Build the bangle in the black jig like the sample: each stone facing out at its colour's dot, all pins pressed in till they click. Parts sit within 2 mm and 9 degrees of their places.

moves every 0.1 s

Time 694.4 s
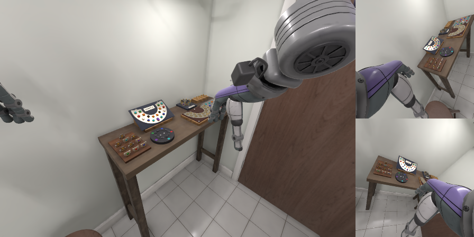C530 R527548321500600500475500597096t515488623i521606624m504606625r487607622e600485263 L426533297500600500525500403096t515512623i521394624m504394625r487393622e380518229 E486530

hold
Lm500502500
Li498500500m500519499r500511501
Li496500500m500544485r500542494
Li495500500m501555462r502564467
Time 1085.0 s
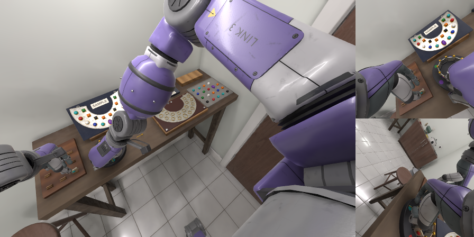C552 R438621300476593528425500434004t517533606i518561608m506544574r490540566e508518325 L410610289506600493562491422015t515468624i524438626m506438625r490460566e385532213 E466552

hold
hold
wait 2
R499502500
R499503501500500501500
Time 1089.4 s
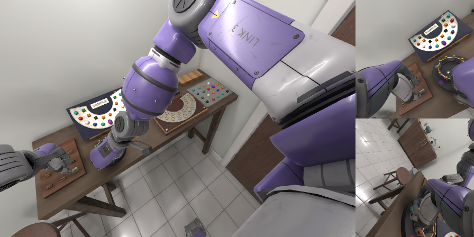C552 R439620299476593528424500435000t517540606i519552608m506545564r489542557e510519326 L410610289506600493562491422015t515468624i524438626m506438625r490460566e385532213 E466552

R505498501497511500500e506501503
R505497503496514500500e507500503
R507498505496514501500e508501503
R508499507496515501500e510503504
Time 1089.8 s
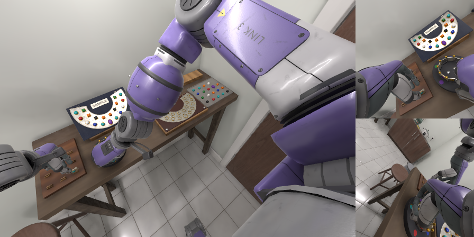C552 R441619300480594527414497449000t517540606i519552608m506545564r489542557e513519327 L410610289506600493562491422015t515468624i524438626m506438625r490460566e385532213 E466552

R508501507496516500500e513508506 L500501500
R508501508496517500500e516512507
R508500508496517500500e518515507
R508500509495517501500e521516507
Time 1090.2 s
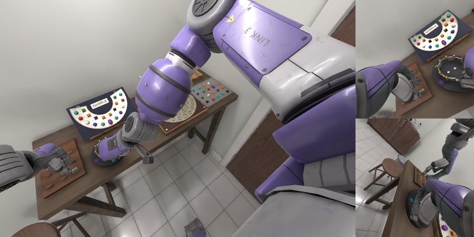C552 R445619303486596526405494471000t517540606i519552608m506545564r489542557e519523330 L410610289506600493562491422015t515468624i524438626m506438625r490460566e385532213 E466552

R508501508495517501500e520518506
R507500509496518501500e520520505
R507501509496518500500e519522504
R507501509495518500500e519521503
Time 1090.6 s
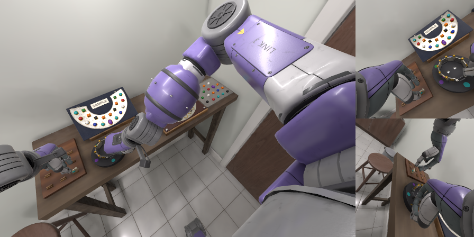C552 R448620307491597522400492496000t517540606i519552608m506545564r489542557e527531332 L410610289506600493562491422015t515468624i524438626m506438625r490460566e385532213 E466552

R507502509495518501500 L500500500500500501500
R506502509495518501500
R506503509495518501500
R506503509496518500500
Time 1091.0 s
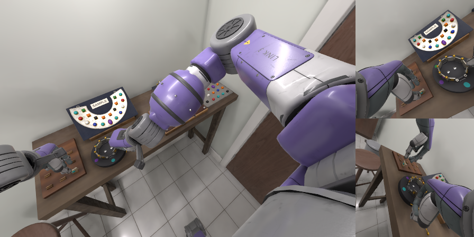C552 R451621310495599516403492522000t517540606i519552608m506545564r489542557e532537332 L410610289505600493562492422015t515468624i524438626m506438625r490460566e385532213 E466552

R506504509496518500500
R506504508496518500500e501507499
R506505508495518501500e501507499
R505505507496517501500
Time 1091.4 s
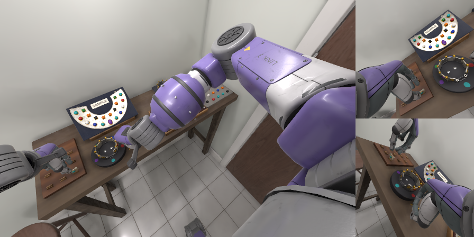C552 R454622313499599511412494546000t517540606i519552608m506545564r489542557e533540332 L410610289505600493562492422015t515468624i524438626m506438625r490460566e385532213 E466552

R505506507496517500500
R504504506496516500500
R504504505496515501500
R504505504496515501500
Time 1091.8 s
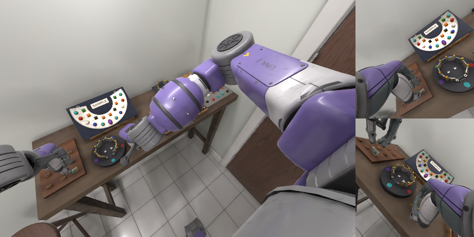C552 R456624316500600505425497566000t517540606i519552608m506545564r489542557e534544331 L410610289505600493562492422015t515468624i524438626m506438625r490460566e385532213 E466552

R504504504496514500500e498505498
R503503503497511500500e497502499
R502503503498508500500
R502503501499504500500
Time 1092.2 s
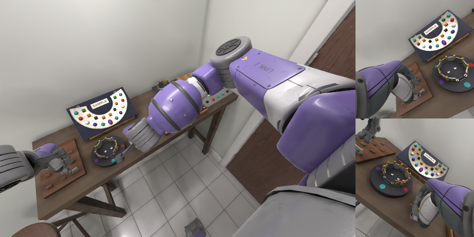C552 R457626317500600500436500577000t517540606i519552608m506545564r489542557e533546331 L410610289505600493562491422015t515468624i524438626m506438625r490460566e385532213 E466552

hold
hold
R500500500
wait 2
R500501500
R500502500
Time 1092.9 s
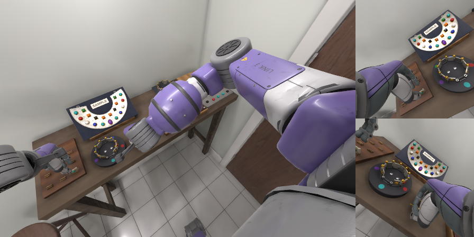C552 R457626317500600500437500578000t517540606i519552608m506545564r489542557e533546331 L410610289505600493562492422015t515468624i524438626m506438625r490460566e385532213 E466552

R500503500
R500504500
R500504500
R500504500
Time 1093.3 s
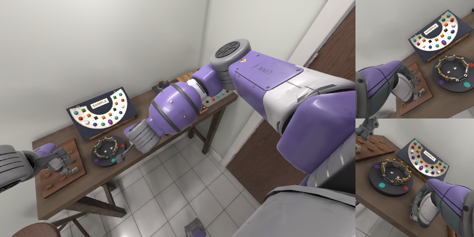C552 R457628317500600500437500578000t517540606i519552608m506545564r489542557e533547331 L410610289505600493562491422015t515468624i524438626m506438625r490460566e385532213 E466552

R500503500
hold
R500500500
hold
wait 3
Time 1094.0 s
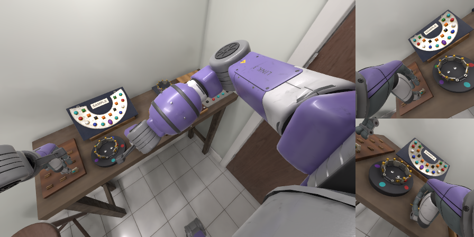C552 R457628317500600500437500578000t518540606i519552608m506545564r489542557e533548330 L410610289505600493562491422015t515468624i524438626m506438625r490460566e385532213 E466552

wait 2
Rt500502499i500498499
Rt500499500i500501500
hold
Rt500498500i500502500
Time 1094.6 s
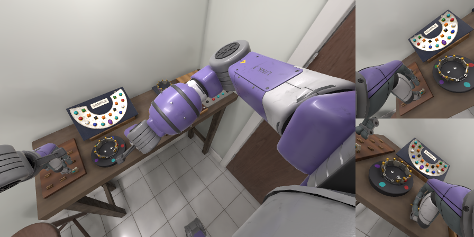C552 R457628317500600500437500578000t517539606i519552608m506545564r489542557e533548330 L410610289505600493562491422015t515468624i524438626m506438625r490460566e385532213 E466552

Rt500497500i500503500
Rt500496500i500504500
Rt500493500i499509500m500499504r500499504
Rt500495500m500500506r500499505
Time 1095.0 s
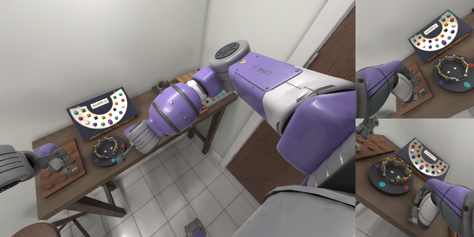C552 R457628317500600500437500578003t517533606i519559608m506544566r489541559e533548330 L410610289505600493562492422015t515468624i524438626m506438625r490460566e385532213 E466552

Rt500497500m500500506r500499506
Rm500500506r501499505
Rm500499504
Rm500499503r500500502
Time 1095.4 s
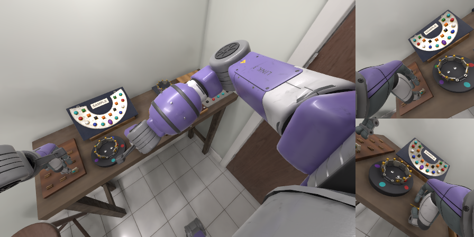C552 R457628317500600500437500578006t517532606i518562608m506544573r490540565e533548330 L410610289505600493562492422015t515468624i524438626m506438625r490460566e385532213 E466552

R500495500r500500501
R501487501r500500501
R502481502
R504479503
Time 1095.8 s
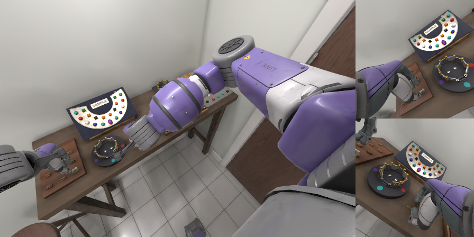C552 R458623317500600500437500578006t517532606i518562608m506543574r490540566e535545331 L410610289505600493562492422015t515468624i524438626m506438625r490460566e385532213 E466552

R504480503
R504484503
R502490502
R501496501
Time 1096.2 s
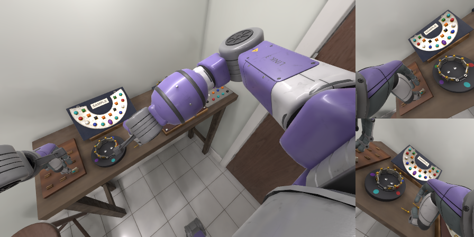C552 R459617318500600500437500578006t517532606i518562608m506543574r490540566e538542332 L410610289505600493562491422015t515468624i524438626m506438625r490460566e385532213 E466552

hold
hold
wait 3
R503496504500491500500e509490502
R506492509500482500500e522482503 L500501500
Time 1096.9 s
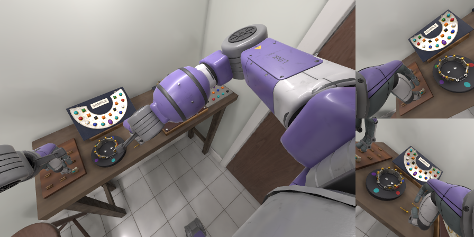C552 R460616319500600501432500573006t517532606i518562608m506543574r490540566e539540332 L410610289505600493562491422015t515468624i524438626m506438625r490460566e385532213 E466552

R510488515500471500500e533475502 L499507500
R512487517499464500500e536470500 L499513500
R514487518499462500500 L499517499
R512486517499464500500e522468498 L500516499
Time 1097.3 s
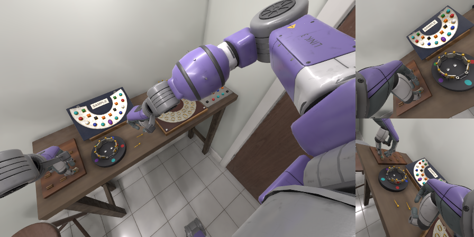C552 R465611326500600500405500533006t517532606i518562608m506543574r490540566e552529333 L409616289505600493562492422015t515468624i524438626m506438625r490460566e385534214 E466552

R509488513500473500500e513477498 L500511499
R505492509500483501500e507488498
R502495505500491500500e503494499
Re499498500
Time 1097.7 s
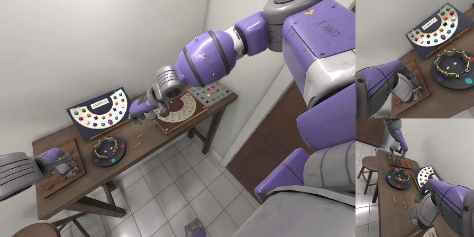C552 R467608329500600500401500511006t517532606i518562608m506543574r490540566e555522332 L409617289505600493562491422015t515468624i524438626m506438625r490460566e385535214 E466552

L500501500
hold
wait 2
Lt500496500i500506500m500505500
hold
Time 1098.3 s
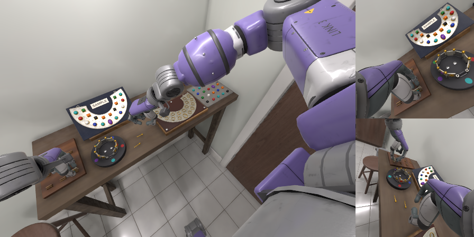C552 R467608329500600500401500511006t517532606i518562608m506543574r490540566e555522332 L409617289505600493562492422013t515468624i524439626m506439625r490460566e385535214 E466552

Lt500496500i500506499m500505500
Lt500496500i500506499m500505500
Li500505500m500505500
Lt499496500i500504500m500505500
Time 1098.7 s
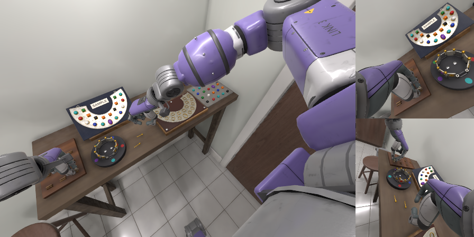C552 R467608329500600500401500511006t517532606i518562608m506543574r490540566e555522332 L409617289505600493562492422002t516463624i524447625m506446625r490460566e385535214 E466552

Lt500498499i499500499m500501499
Lt501492497i499502498m500502498r500500498
Lt501487495i498504498m500504497r500500497
Lt501487495i499506498m499506497
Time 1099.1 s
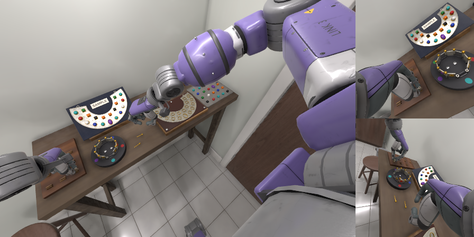C552 R467608329500600500401500511006t517532606i518562608m506543574r490540566e555522332 L409617289505600493562492422000t516461624i524447625m507446625r490460564e385536214 E466552

Lt501488496r500500497
Li499507497r500500497
L500495500
L500486500r500500497
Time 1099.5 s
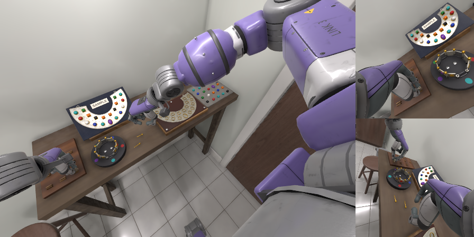C552 R467608329500600500401500511006t517532606i518562608m506543574r490540566e555522332 L409617289505600493562491422000t515461624i524448625m506447625r490460561e385535214 E466552

L506476503500500499500
L520470509e502485513
L536473518499500499500i498505498m500506497r500499498e507487533
L550485524497500499500e514495551
